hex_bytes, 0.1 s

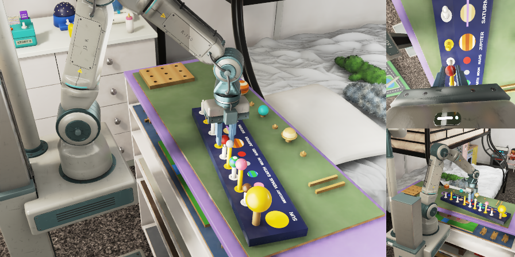R 82 657 930, -1 100 1, 97 1 23, 24. Base. Camera 754, -1 56 83, 100 1 0

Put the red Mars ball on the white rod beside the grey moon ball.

7FD803814800800800FFF800800800
